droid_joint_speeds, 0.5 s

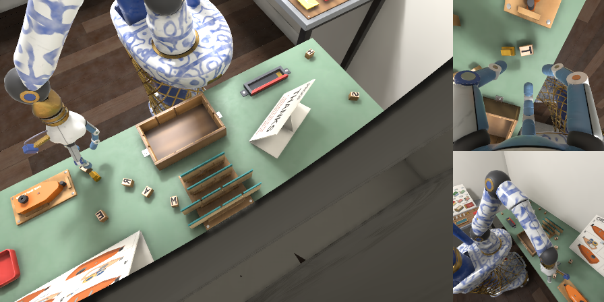R joints 32 34 -45 112 40 43 98, 246 -412 67, 9 -9 -99, -95 30 -11, 51, tips 0 -49 147, 30 17 147, -15 9 146. Torso joints 467. Camera 737 -255 736, -34 21 -91, 59 81 -3

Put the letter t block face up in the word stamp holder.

[0.02, 0.32, -0.16, -0.31, 0.18, 0.39, 0.98, 0.64, 0.000, 0.000, 0.000, 0.000, 0.000, 0.000, 0.000, 0.000, 0.000, 0.000]
